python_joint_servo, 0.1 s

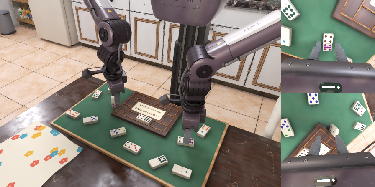R joints 97 13 -124 88 -72 18 21, 427 -108 864, -23 -17 -96, -59 -76 28, 39. L joints 89 40 -122 102 -58 -7 -100, 428 191 811, 0 0 -100, -94 -34 0, 37. Torso joints 760. Base. Camera 947 323 1354, -69 -42 -58, -52 85 0
right.servo_j([1.692, 0.228, -2.161, 1.538, -1.248, 0.310, 0.360])
right.gripper.move(0.039)
left.servo_j([1.560, 0.703, -2.130, 1.786, -1.012, -0.124, -1.742])
left.gripper.move(0.037)
torso.move(0.760)
base.move(0.000, 0.000, 0.000)

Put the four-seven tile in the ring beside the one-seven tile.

right.servo_j([1.733, 0.117, -2.265, 1.439, -1.237, 0.469, -0.074])
left.servo_j([1.568, 0.707, -2.127, 1.795, -1.019, -0.121, -1.738])
torso.move(0.756)
